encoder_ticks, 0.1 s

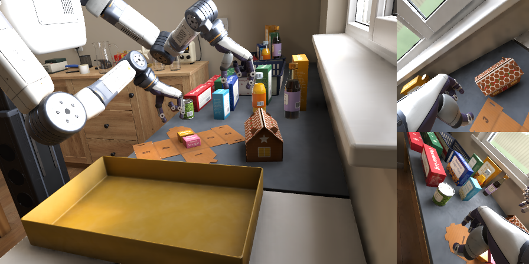R joints 26 2 -79 101 -2 -78 50, 345 171 51, 2 2 -100, 82 57 2, 29, tips 15 17 124, 15 77 125, 7 44 74, -10 41 64, -22 40 59. L joints 40 25 -46 103 20 -93 53, 576 129 165, -6 -1 -100, -99 -14 6, 32, tips 15 -13 124, 15 -77 125, 6 -44 74, -10 -40 67, -21 -39 59. Torso joints 750. Base. Camera 677 -716 369, -25 89 -38, 97 23 -9
2347,2072,1149,3202,2025,1163,2614,29,15,17,124,15,77,125,7,44,74,-10,41,64,-22,40,59,2505,2336,1530,3223,2270,993,2656,32,15,-13,124,15,-77,125,6,-44,74,-10,-40,67,-21,-39,59,750,0,0,2048

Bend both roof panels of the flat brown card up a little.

2358,2183,1131,3307,2067,1218,2572,29,15,16,124,15,77,125,7,44,75,-10,41,65,-21,40,59,2467,2341,1524,3212,2246,1013,2686,18,16,-20,124,16,-67,124,6,-44,73,-10,-40,65,-21,-39,58,751,0,0,2048
